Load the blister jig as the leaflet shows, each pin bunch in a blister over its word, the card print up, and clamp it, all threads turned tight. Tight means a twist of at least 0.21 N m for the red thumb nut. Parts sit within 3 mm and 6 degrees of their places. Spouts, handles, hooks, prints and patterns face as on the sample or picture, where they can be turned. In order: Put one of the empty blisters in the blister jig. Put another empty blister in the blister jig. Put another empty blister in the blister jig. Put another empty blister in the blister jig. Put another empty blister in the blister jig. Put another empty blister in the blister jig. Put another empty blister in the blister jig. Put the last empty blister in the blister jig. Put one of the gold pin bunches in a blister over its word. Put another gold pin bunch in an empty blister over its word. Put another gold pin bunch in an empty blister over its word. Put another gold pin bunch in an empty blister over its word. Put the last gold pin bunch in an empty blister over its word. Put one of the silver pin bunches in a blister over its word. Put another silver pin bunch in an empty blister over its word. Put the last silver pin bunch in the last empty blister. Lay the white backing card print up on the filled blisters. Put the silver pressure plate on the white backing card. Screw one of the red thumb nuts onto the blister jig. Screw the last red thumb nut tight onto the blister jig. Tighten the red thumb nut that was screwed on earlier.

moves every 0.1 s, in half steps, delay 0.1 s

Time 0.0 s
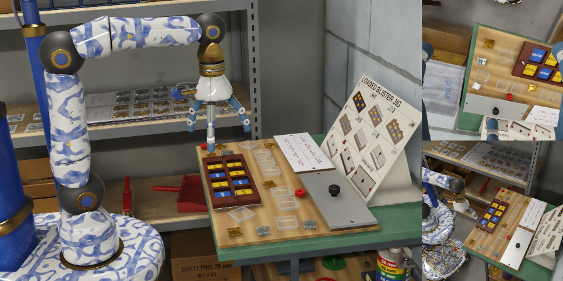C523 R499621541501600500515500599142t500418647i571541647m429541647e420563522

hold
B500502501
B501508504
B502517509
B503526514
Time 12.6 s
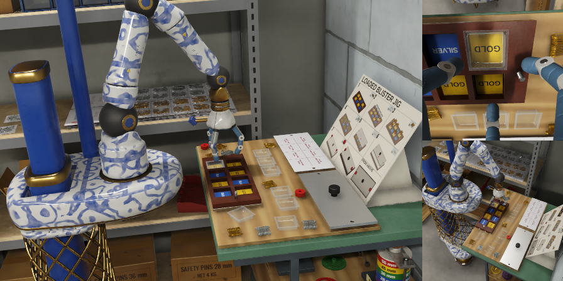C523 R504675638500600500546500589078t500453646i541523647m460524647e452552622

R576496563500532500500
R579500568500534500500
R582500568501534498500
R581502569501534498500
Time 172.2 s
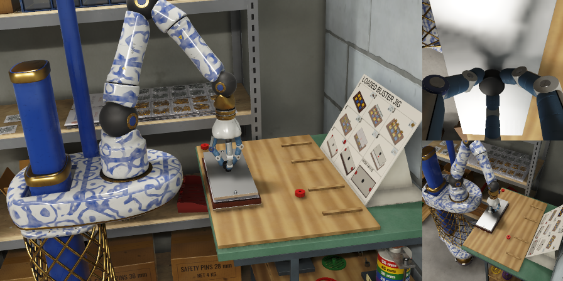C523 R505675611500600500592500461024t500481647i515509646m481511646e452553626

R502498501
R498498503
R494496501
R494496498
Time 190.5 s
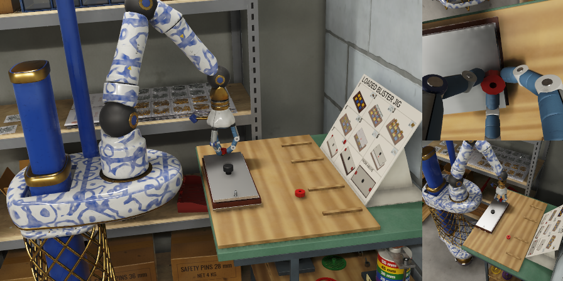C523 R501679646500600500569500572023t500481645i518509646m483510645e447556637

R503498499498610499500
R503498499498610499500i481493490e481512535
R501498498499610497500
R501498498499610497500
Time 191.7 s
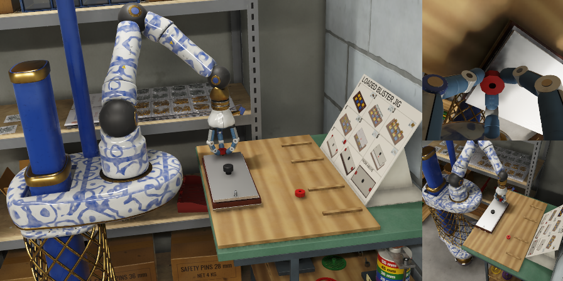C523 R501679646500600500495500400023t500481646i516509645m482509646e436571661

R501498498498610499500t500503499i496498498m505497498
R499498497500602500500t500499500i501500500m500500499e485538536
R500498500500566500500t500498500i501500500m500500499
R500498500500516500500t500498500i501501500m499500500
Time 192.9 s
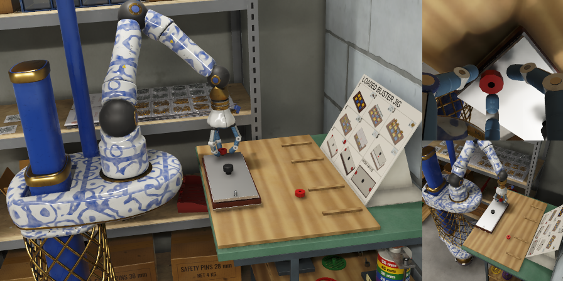C523 R501679646500600500555500417041t500472646i525514646m476514646e439565654

R500500500502390501500e520476460
R498498499502390501500
R498500499500392500500
R500500500500390500500
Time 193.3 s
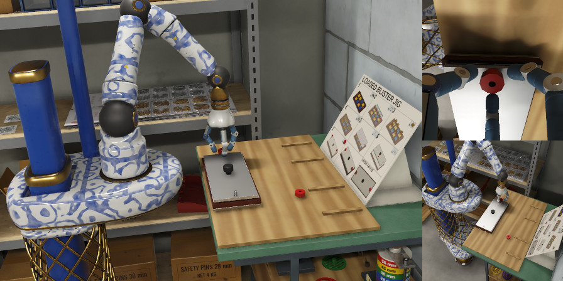C523 R501679646500600500598500482041t500472647i525514646m476514646e443560645

R500500500501390503500e518486466
R500498500501392503500
R500498500500392500500
R501500498500392500500
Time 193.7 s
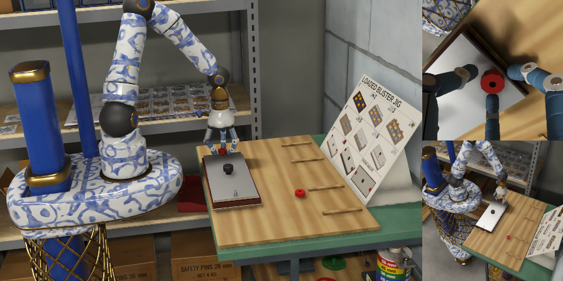C523 R501679646500600500581500559041t500472647i525514646m476514646e447557638

R500500500502392501500e515492478
R500500500502390501500
R500500500500390500500
R500500500500390500500
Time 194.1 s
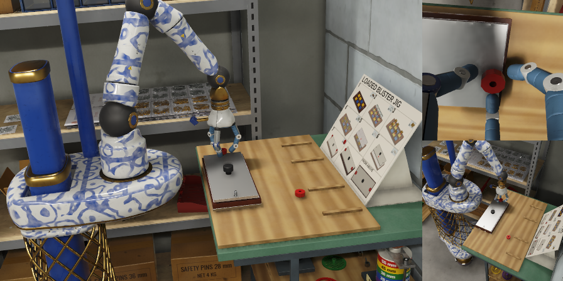C523 R501679646500600500514500599041t500472647i525514646m476514646e450555633

R500498500502390501500
R498500499499392502500
R500500500500392500500e507498486
R500500500502390501500
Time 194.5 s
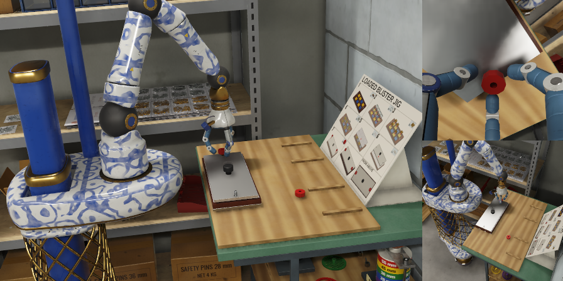C523 R502679646500600500438500578041t500472647i525514646m476514646e452554628

R500500500502390501500
R500498500500390500500t500504500i498499501m502499501
R500498500500392500500t500509500i494496501m506497501
R500500500500398500500t500512499i490494500m510495500
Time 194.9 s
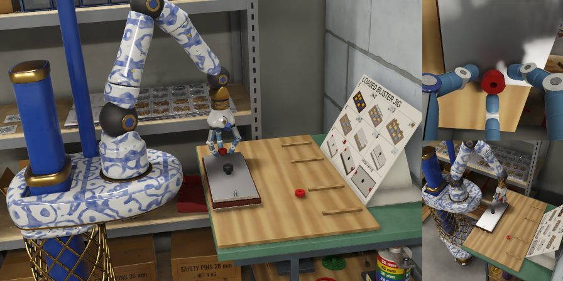C523 R501679646500600500400500509036t500476647i523513647m477513647e454554624

R500500500502436501500t500506500i490495500m505497500
R500500500502476501500t500501500i494497500m505497500
R498500499500496500500t500504498i496498497m506497497
Rt500511495i489494493m514493493
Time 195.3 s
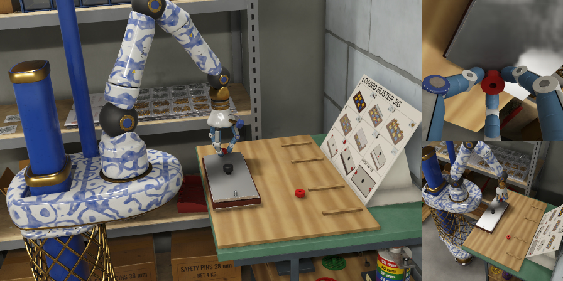C523 R502679646500600500402500480025t500480647i517510648m481510648e455554622

Rt500516492i483490489m520490488
R500500500500508500500t500517492i482489489m521489488
R500498500500544500500e491500513
R500498500500586500500t500515493i482491490m520489489
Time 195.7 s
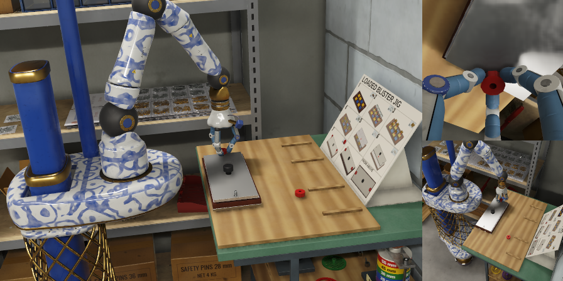C523 R502679646500600500400500493022t500482646i517508646m483511647e455554623

R500498500498606499500m519488489
R500498500498610499500
R500498500500610500500
R500498500500610500500i480492490m518486489
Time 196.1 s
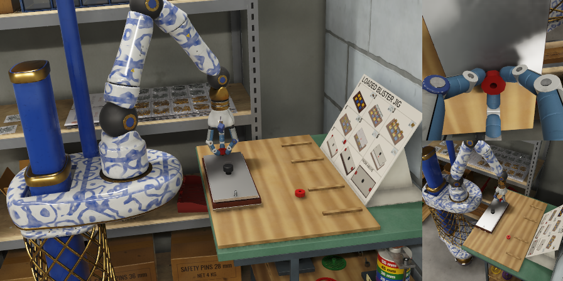C523 R501679646500600500425500566022t500482646i518508646m484511647e453554627

R500498500498610499500e486504524
R500498500498610499500
R502498501500610500500
R502498501500608500500
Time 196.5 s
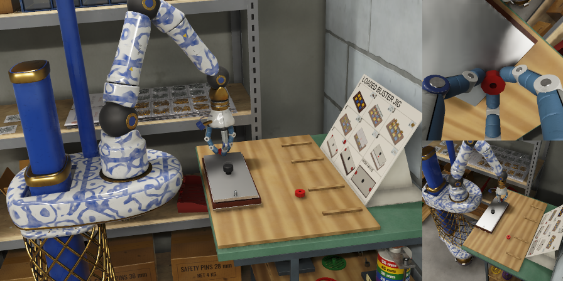C523 R501679646500600500496500600023t500482646i518508646m483510647e450555631

R502498501498608499500e485506529
R502498501498610499500
R503498499500610500500
R503498499500610500500i480494490m517486489e484510530
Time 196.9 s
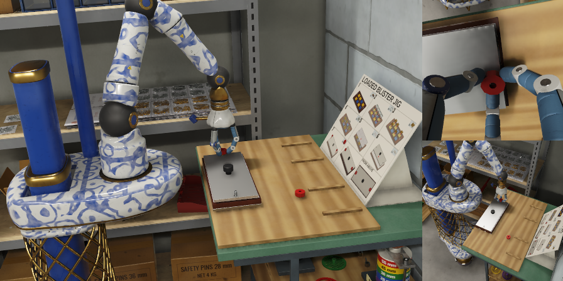C523 R501679646499600500569500572023t500481646i518508646m483510647e448556637

R503498499498610499500
R503498499498610499500
R504498498499610497500e482516534
R504498498499610497500
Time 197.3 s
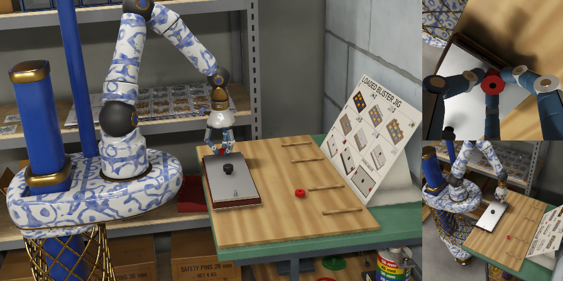C523 R501679646500600500600500500023t500481647i517509646m483509647e444559644

R501498498498610499500
R502498497500610500500e481524543
R502498497500610500500
R502498497498610499500
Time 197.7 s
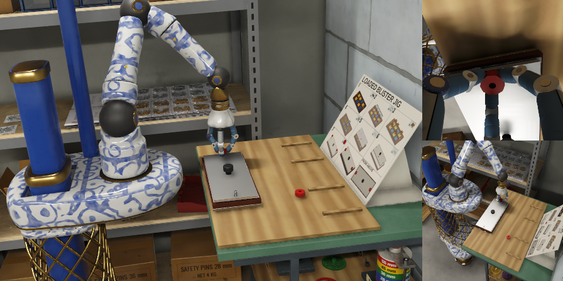C523 R501679646500600500569501427023t500481647i516509646m482509647e440564652

R501498498498610499500
R499498497498610499500e480536544
R499498497500610500500t500516492i483493491m519488489
R499498497500610500500t500512495i487494494m515491492
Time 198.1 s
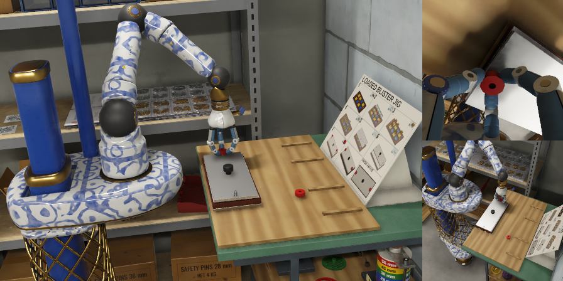C523 R502679646500600500495500400023t500481646i516509646m482509647e436571661

R499498497498610499500t500504499i495498498m505497498e482542541
R498498499498602499500t500499500i500501500m499500500
R500498500500564500500t500499500i501501500m499500500
R501500498500516500500t500498500i501501500m498500500
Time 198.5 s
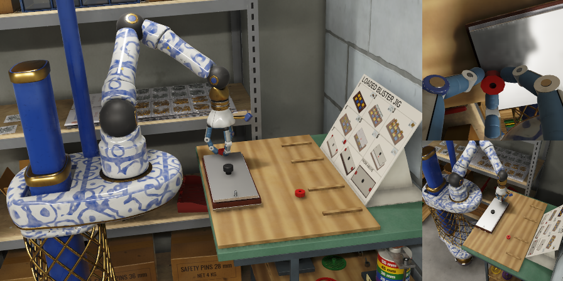C523 R501679646500600500434500425027t500479647i518510647m480510647e433578668

R501500498500460500500t500498499i501501499m498500499
R498500499500416500500t500494499i504503499m496502499e510472475
R498500499499394502500t500493500i506504500m495504500
R499500502499388502500m497503500
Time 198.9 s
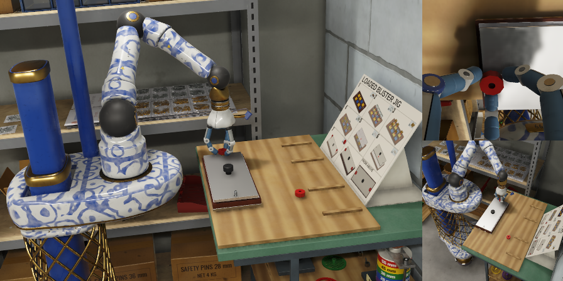C523 R501679646500600500477500403035t500474646i521512646m477512647e435573664

R500498500502388501500
R500498500502392501500m500501500e516466458
R500498500500392500500
R500500500500390500500
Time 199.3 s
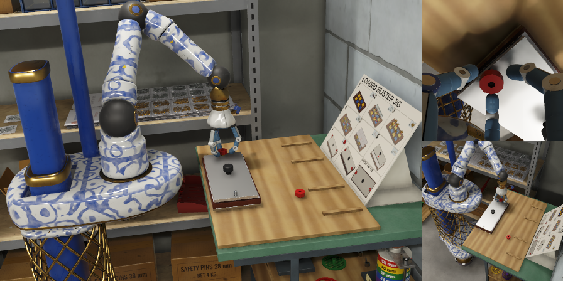C523 R501679646500600500555500417040t500472647i524514646m476514647e439565654

R501500498502390501500e520474460
R501500498502392501500
R500500500500392500500
R498498499500390500500
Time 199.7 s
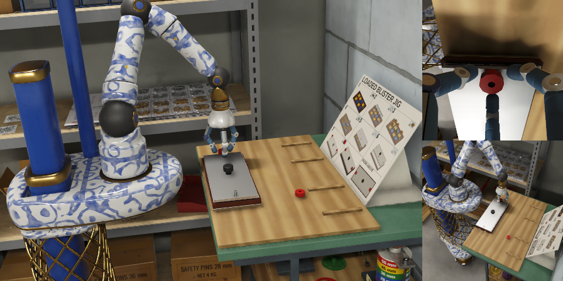C523 R502679646500600500598500482040t500472647i524514646m476514647e443560646

R500498500500390500500e517484468
R500500500499390502500
R500500500501390503500
R500500500502392501500
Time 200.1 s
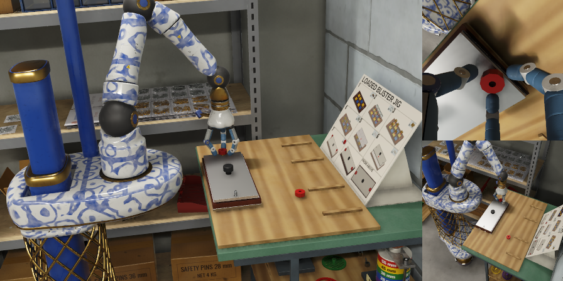C523 R501679646500600500581500559040t500472647i524514646m476514647e447557639

R500498500502392501500e512492472
R500500500500392500500
R500500500500390500500
R498500499500390500500
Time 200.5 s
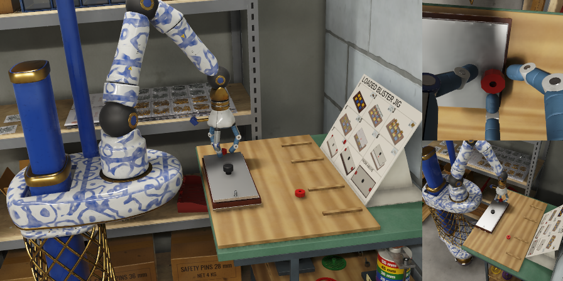C523 R502679646500600500513500599040t500472647i524514646m476514647e450555633

R500498500502390501500e511496481
R500500500501392503500
R500500500500390500500
R500500500500390500500
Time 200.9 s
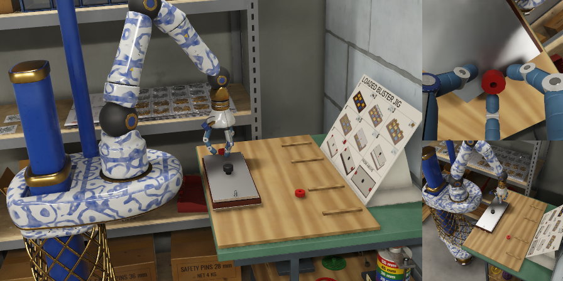C523 R502679646500600500438500578040t500472647i524514646m476514647e452554628

R498498499502390501500
R500500500502392501500t500503500i498499500m503499500
R500500500500392500500t500509500i493496500m507496500e507498486
R500500500500398500500t500512500i490494500m511494500
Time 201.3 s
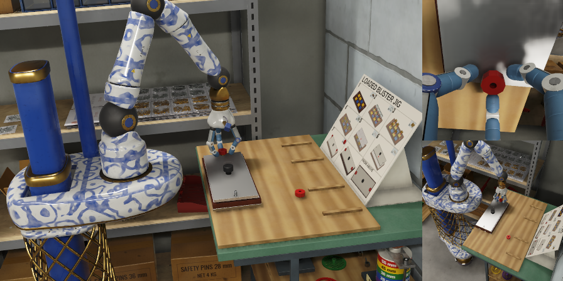C523 R502679646500600500400500509035t500475647i522513647m478513647e455554624

R500500500500434500500t500502499i497498499m503498499
Rt500507497i491495496m509495496
Rt500512494i486491492m516491491
R500498500t500513494i485491492m517491491
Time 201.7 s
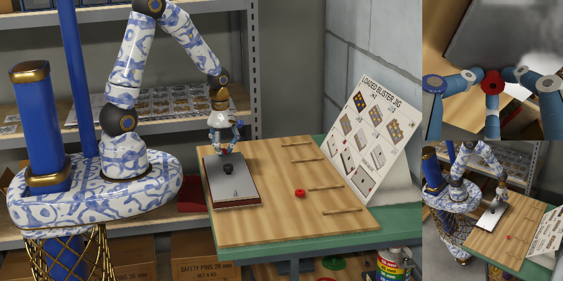C523 R502680646500600500402500480024t500481646i517510646m482510646e456554623

R500498500502508501500t500512495
R500498500500544500500i486492493
R500498500500586500500t500511495
R500498500500606500500t500511495i485492492m517489491
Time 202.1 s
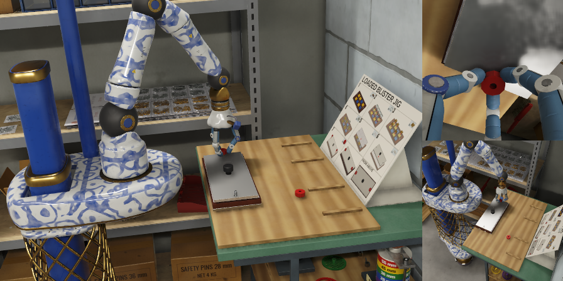C523 R502680646500600500401500512023t500481646i518509646m483511646e455554624

R500498500498610499500t500513494i482492491m518488490
R500498500498610499500
R500498500498610499500m517488490e485502522
R500498500500608500500
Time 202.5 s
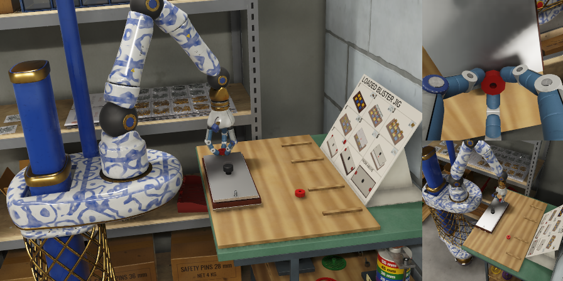C523 R501680646500600500440500580023t500481646i518509646m483511646e453554628

R500498500500608500500
R500498500500610500500
R502498501498610499500i481493491e485504526
R502498501498610499500
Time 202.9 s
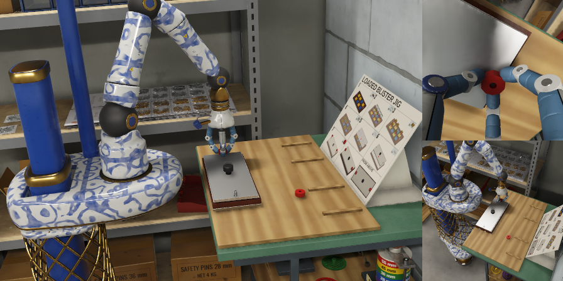C523 R501680646500600500516500599023t500481646i518508646m484510646e450555632

R502498501498610499500
R503498499500610500500e485508526
R503498499500610500500
R503498499498608499500i481494491m516488490
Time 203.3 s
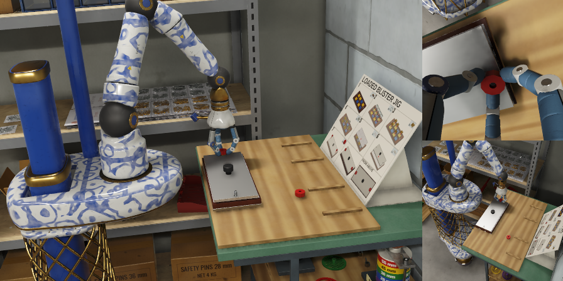C523 R501680646499600500583501556023t500481646i517508646m483510646e447557638

R501498498498608499500
R501498498499610497500e481512535
R501498498499610497500
R501498498498610499500
